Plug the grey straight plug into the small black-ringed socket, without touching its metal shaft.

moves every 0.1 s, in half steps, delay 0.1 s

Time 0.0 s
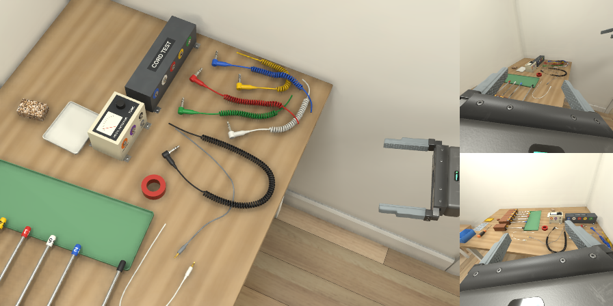C562 R572725368403518518517489598110e682745382 L466731264498507600595530500110e477773155

hold
B502500505
B505500517
B511500534
L497502498 B516501550
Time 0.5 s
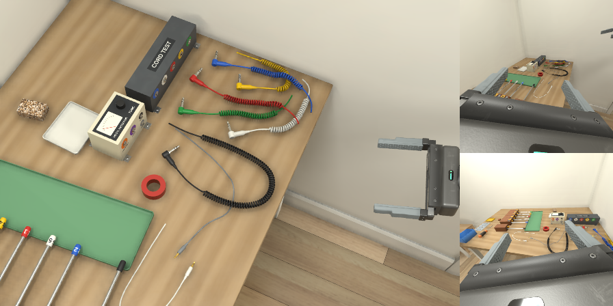C562 R565725367403518514512489599110e674745386 L464731259493507600595530504110e480773150

R493500500 B520501562
L497502498 B522501568
B524502571
R501500498 L501500498 B523502570
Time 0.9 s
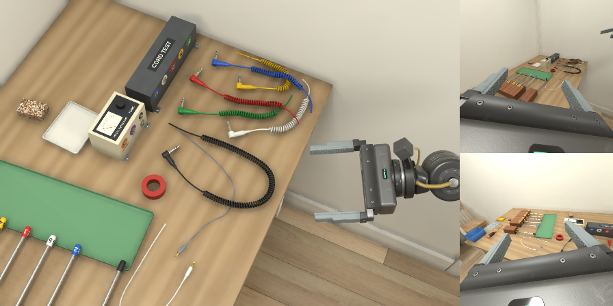C562 R533725361402519495493490599110e637745401 L455731235474507596593530522110e491773131

B520501563
B516501550
B512501536
L503496502 B507500520
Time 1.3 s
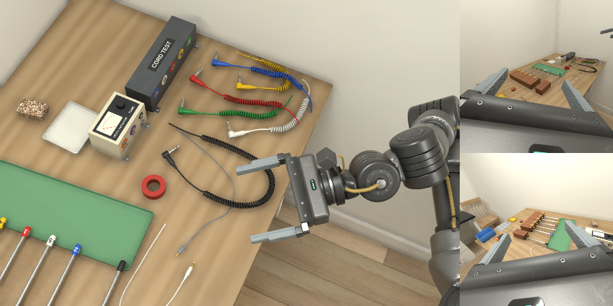C562 R509725351404519480478489597110e605745407 L451731215460507591588530536110e503773118

R503500502 L501498503
R505500503 L499498504
hold
L502500501
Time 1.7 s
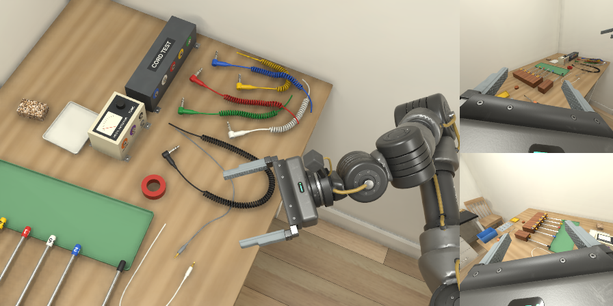C562 R508725351404518479477489597110e604745407 L451731214459507591588530537110e504773118

hold
hold
hold
R500502500500500500485
R495512504499494497500
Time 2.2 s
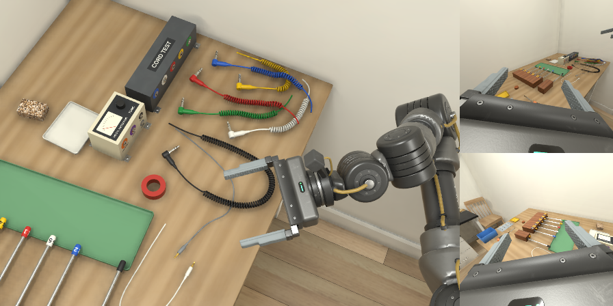C562 R507726351404519479477489597110e604745407 L451731214459507591588530537110e504773118

R488528507498488492470
R477556513496478485500
R466584518494468479473
R461602522497464479500
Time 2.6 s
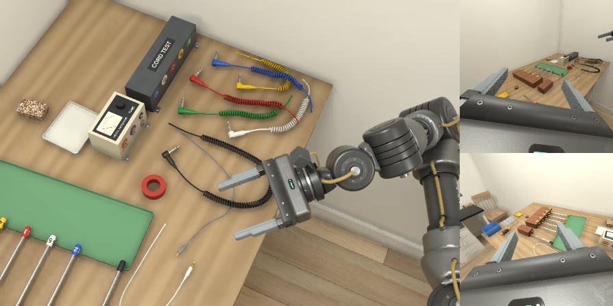C562 R503735353410527466463494593066e608750407 L451731214459507591588530537110e504773118

R460606524499464483484
R461610522505468489500
R461612522512474493484
R465612520516478494500
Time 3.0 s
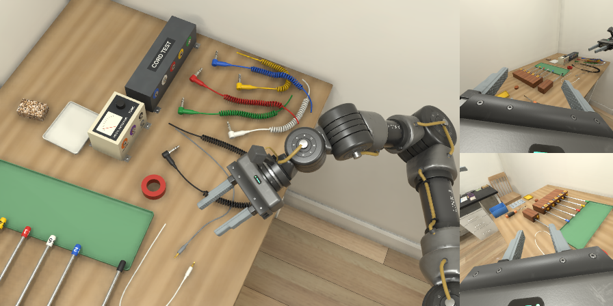C562 R495757358422536448443496582036e605759406 L451731214459507591588530537110e504773118

R466616518517482489484
R470620516515484481500
R473620516513482473500
R473616516512480472500
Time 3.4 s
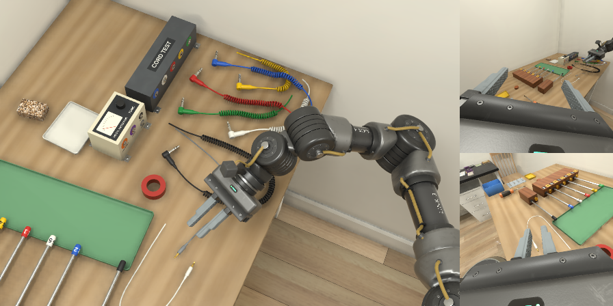C562 R489781361434549443432496574020e594765404 L451731214459507591588530537110e504773118

R473610516511480476500
R478596514516484484500
R482576512517488492500
R489552509516492498500
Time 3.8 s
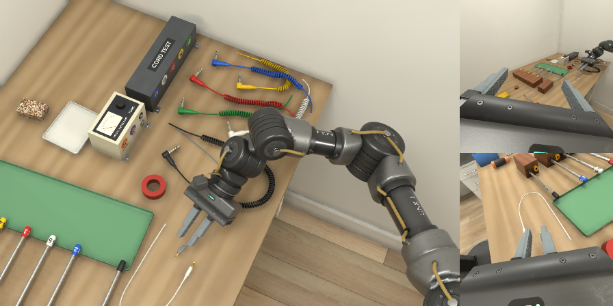C562 R485800364448562441424498565020e581768402 L451731214459507591588530537110e504773118

R491534506510496499500
R495514504504498501500
hold
R500500500
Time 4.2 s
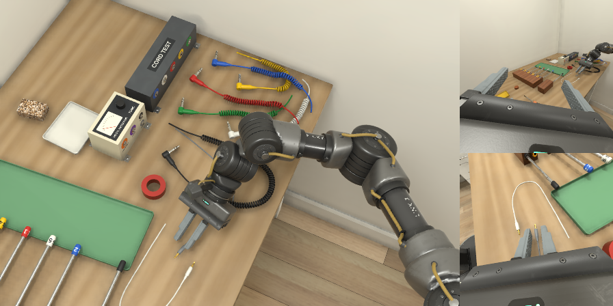C562 R483805365449564442422495562020e579768401 L451731214459507591588530537110e504773118

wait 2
R500502500
R501506498500502500500
R502508497
R501510496502504501500
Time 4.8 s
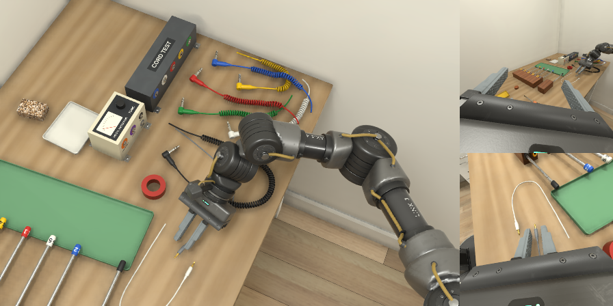C562 R483806364449564443423495563020e580769401 L451731214459507591588530537110e504773118

R499510497
R501510496
R499510494
R496510495
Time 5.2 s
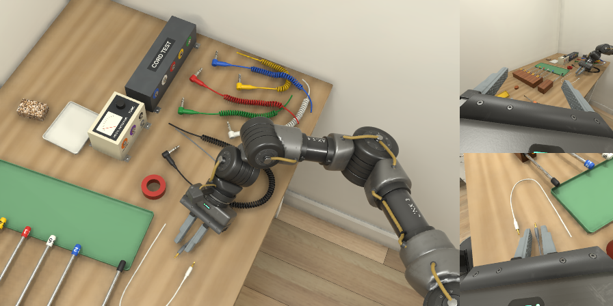C562 R483807364448564444424494564020e581770401 L451731214459507591588530537110e504773118

R496510495
R498508496
R499508497
R499508497
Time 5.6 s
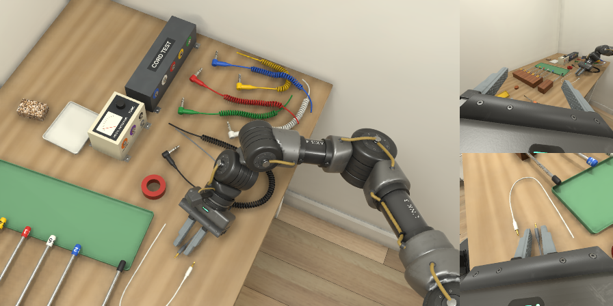C562 R483809363448564444424494564020e580771400 L451731214459507591588530537110e504773118

R498508496
R498508496
R500500500
hold
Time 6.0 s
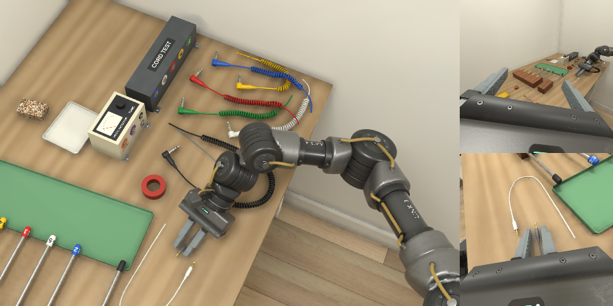C562 R483810363448564444424494564020e580772400 L451731214459507591588530537110e504773118

hold
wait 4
R500500500500500500480
hold
hold
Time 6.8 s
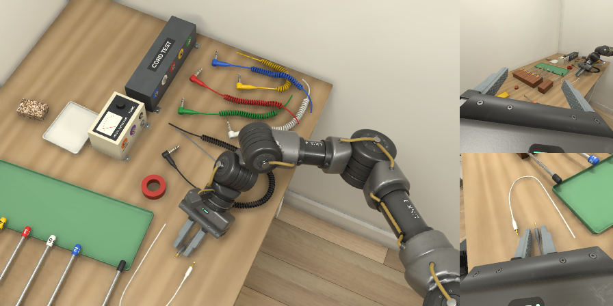C562 R483810363448564444423494564013e580771400 L451731214459507591588530537110e504773118

hold
hold
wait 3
R498490506500504500500
R496478514498512499500
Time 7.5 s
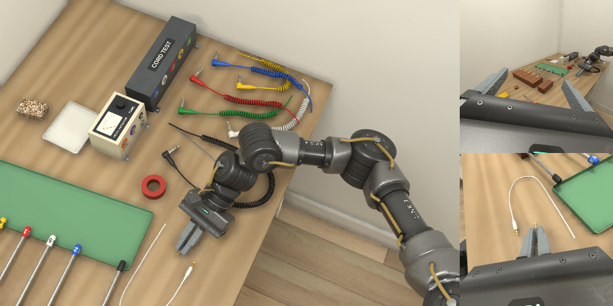C562 R483810363448564444424494564007e580771400 L451731214459507591588530537110e504773118

R491454528498522499500
R488436540497532501500
R485418555497540501500
R482412567496546499500
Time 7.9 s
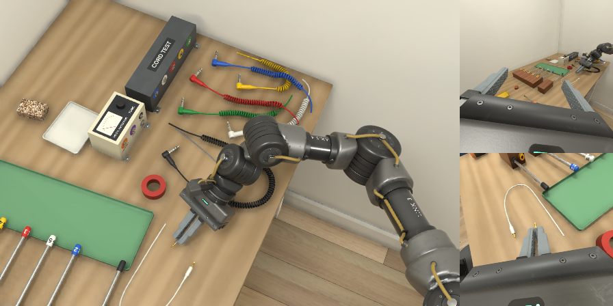C562 R481800369439564452435496576007e583767402 L451731214459507591588530537110e504773118

R480412580496550499500
R478420591496552499500
R476444602497550498500
R474466612498550499500
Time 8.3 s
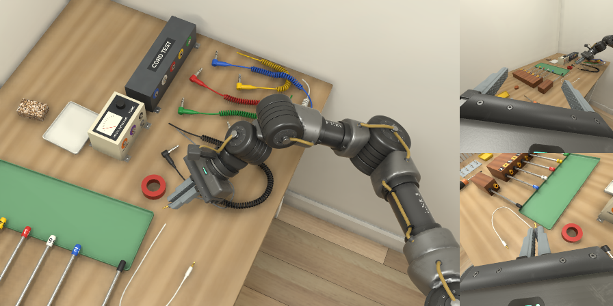C562 R477784385427563473464499593007e584761404 L451731214459507591588530537110e504773118

R475496618498552499500
R476518619500552500500
R477534617500552500500
R479544615501550498500
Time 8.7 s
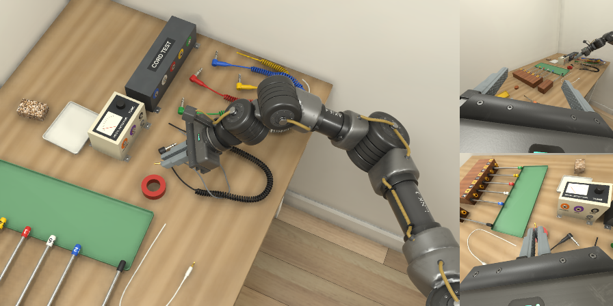C562 R471784411423563502503501600007e582760403 L451731214459507591588530537110e504773118

R480548607499548497500
R482548596501544498500
R487542578501536498500
R491534561501530498500
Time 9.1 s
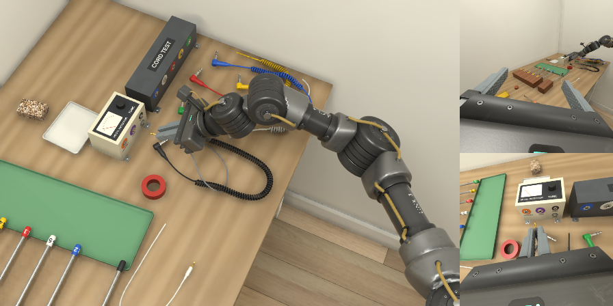C562 R468793430427564523532501595007e577763402 L451731214459507591588530537110e504773118

R494522542501520498500
R495514526503512499500
R499508512502506501500
R501504503
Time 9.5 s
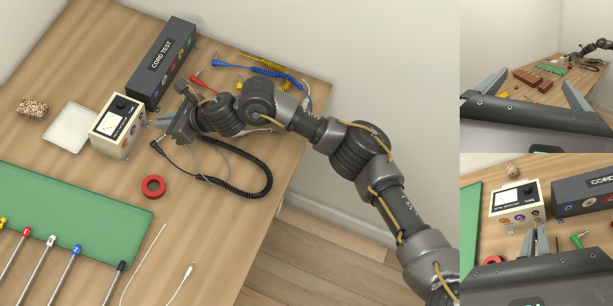C562 R467796437430565531541500591007e574764401 L451731214459507591588530537110e504773118

hold
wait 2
R501500498
R501500498501498498500
R500500500
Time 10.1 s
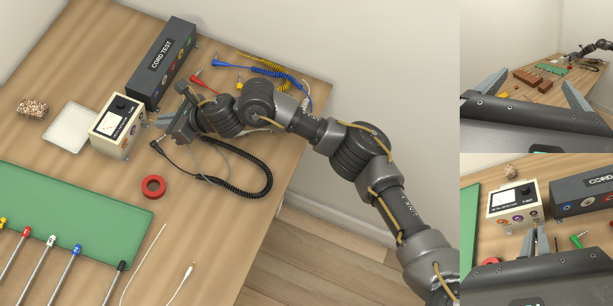C562 R467797436430564531541500591007e575764401 L451731214459507591588530537110e504773118

R496500502
R493500503
R491500503
R488500504
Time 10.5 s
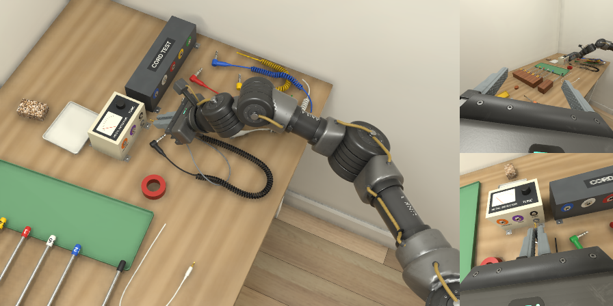C562 R466797437430565531541500591007e573764400 L451731214459507591588530537110e504773118

R488498504
R487498506
R488498507
R489500505
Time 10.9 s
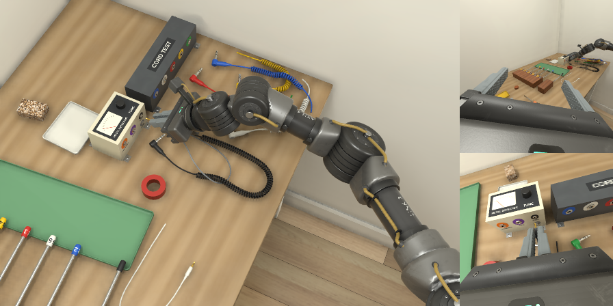C562 R463797438430565531541500591007e570763399 L451731214459507591588530537110e504773118

R489500505
R489500505
R489498505
R489498505
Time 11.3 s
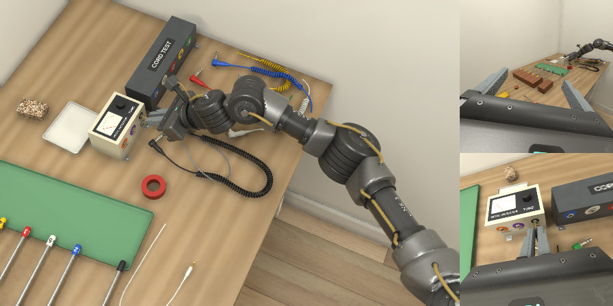C562 R461797439430565531541500591007e568763398 L451731214459507591588530537110e504773118

R488500504
R485500504
R484500506
R487500506
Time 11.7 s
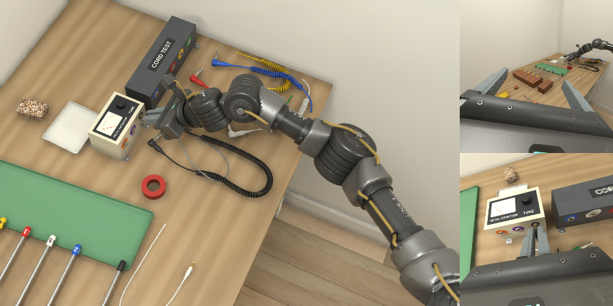C562 R460797440431565531541500591007e565762397 L451731214459507591588530537110e504773118

R486500507
R484500506
R483500508
R499502502500500500500
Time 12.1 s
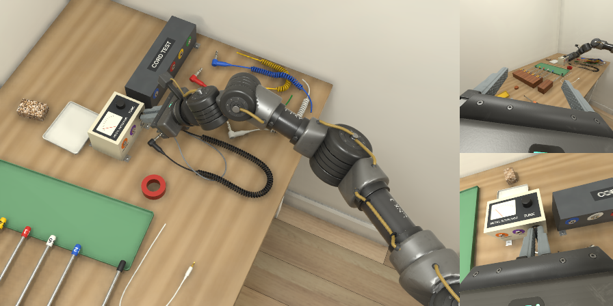C562 R458797440431566531541500591007e563761397 L451731214459507591588530537110e504773118

R499500502501500503500
hold
hold
R496500499500500500500
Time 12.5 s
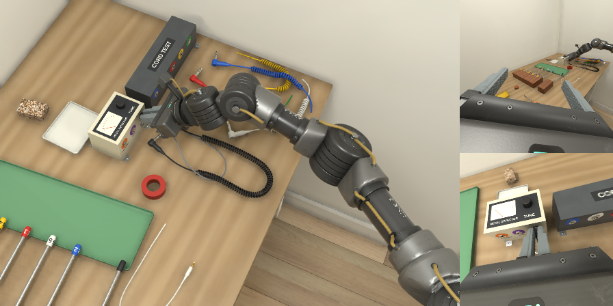C562 R458797440431565531541500591007e564761397 L451731214459507591588530537110e504773118

hold
hold
R498500499501500503500
R499500497
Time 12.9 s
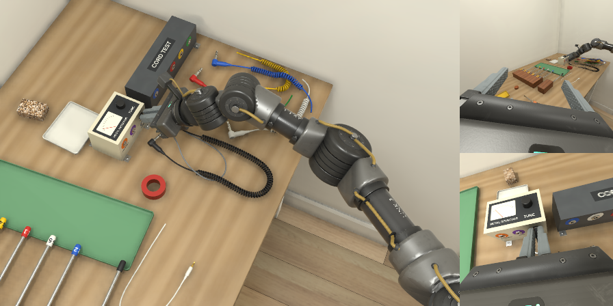C562 R458797440431565531541500591007e564761397 L451731214459507591588530537110e504773118

hold
hold
hold
R501498498500500500523
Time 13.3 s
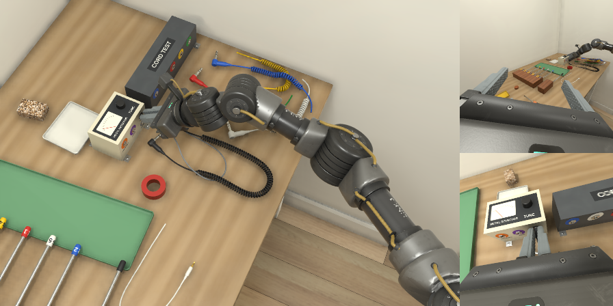C562 R458797440430565532541500591007e564762397 L451731214459507591588530537110e504773118

hold
R501500498
hold
hold
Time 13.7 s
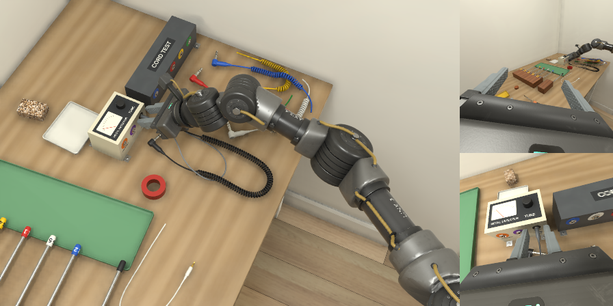C562 R458797440430565532541500591030e564762397 L451731214459507591588530537110e504773118

R508496496
R520490492
R540474483
R559456477500500500503
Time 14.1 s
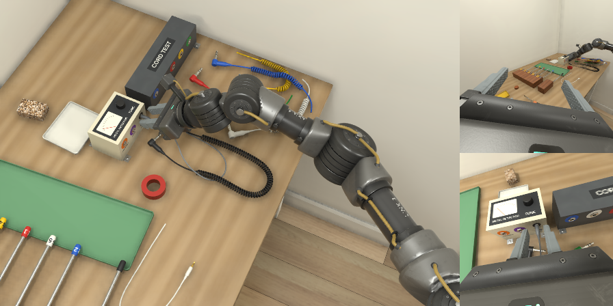C562 R462795438430564532541500591030e569762399 L451731214459507591588530537110e504773118

R572440468
R578434465
R585446463499502497500
R594466459499504497500
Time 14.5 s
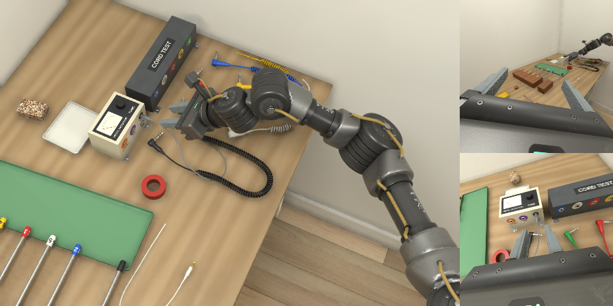C562 R477783432431564532542500591033e583759404 L451731214459507591588530537110e504773118

R598488454498506499500
R595504450497508498500
R589518442498508496503
R579530432498508496500
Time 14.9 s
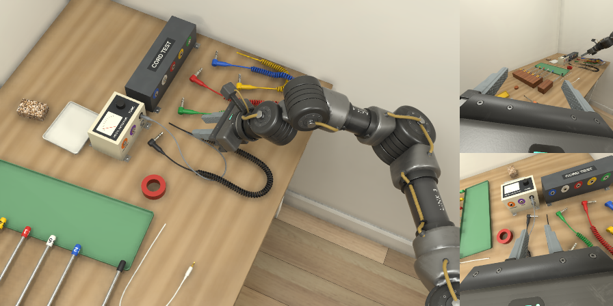C562 R498783420433565536547499588033e599756406 L451731214459507591588530537110e504773118

R567538424498508496500
R558544421497508498503e529488500
R549544427498506499500e517486499
R541538438498506499500e506482499
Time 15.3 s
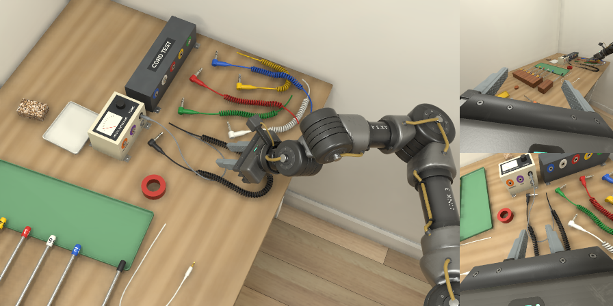C562 R509791406436566539552500586037e606754406 L451731214459507591588530537110e504773118

R530528455e498486499
R517516471498502499500e496490499
R510510485e497494501
R504504493e497496501
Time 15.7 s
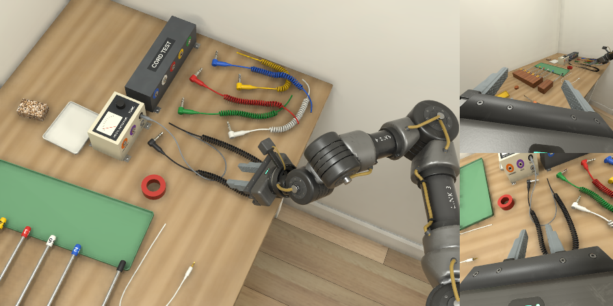C562 R512794400437566540553500585037e606752407 L451731214459507591588530537110e504773118

Re498498499
hold
hold
hold
